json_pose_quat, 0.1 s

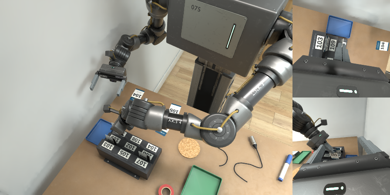R 422 -287 232, 93 36 -7, 37 -93 3, 110. L 490 -182 130, 7 -49 -87, -99 -14 0, 0. Base. Camera 783 219 964, -47 -37 -80, -59 80 -3
{"right": {"position": [0.422, -0.287, 0.232], "rotation": [0.116, -0.716, -0.147, -0.672], "gripper": 0.110}, "left": {"position": [0.490, -0.182, 0.130], "rotation": [0.168, 0.732, -0.632, 0.192], "gripper": 0.000}, "base": [0.000, 0.000, 0.000]}

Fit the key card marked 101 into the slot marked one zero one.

{"right": {"position": [0.422, -0.285, 0.232], "rotation": [0.116, -0.716, -0.148, -0.672]}, "left": {"position": [0.491, -0.185, 0.119], "rotation": [0.168, 0.732, -0.631, 0.195]}}
